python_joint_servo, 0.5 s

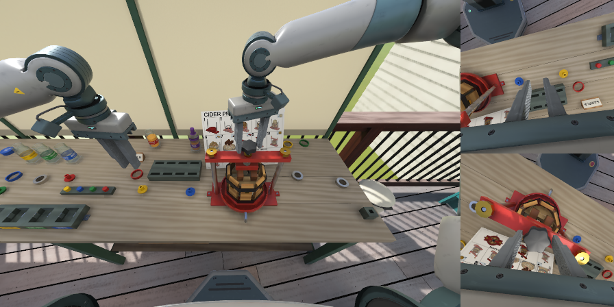R joints 123 24 -112 115 116 -72 62, 500 -69 317, 0 0 -100, -32 95 0, 63. L joints 99 61 -79 131 -75 101 -115, 442 298 306, 1 0 -100, 11 99 0, 26. Torso joints 737. Base. Head -1 46. Camera 136 0 663, 69 -1 -72, -2 -100 0
right.servo_j([2.153, 0.422, -1.947, 2.001, 2.019, -1.265, 1.082])
right.gripper.move(0.063)
left.servo_j([1.723, 1.064, -1.386, 2.281, -1.313, 1.759, -1.999])
left.gripper.move(0.026)
torso.move(0.737)
base.move(0.000, 0.000, 0.000)
head.move(-0.019, 0.804)

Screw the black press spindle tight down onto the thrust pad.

right.servo_j([2.009, 0.459, -1.765, 2.006, 1.923, -1.416, -0.160])
left.servo_j([1.721, 1.064, -1.387, 2.283, -1.315, 1.757, -1.999])
torso.move(0.739)
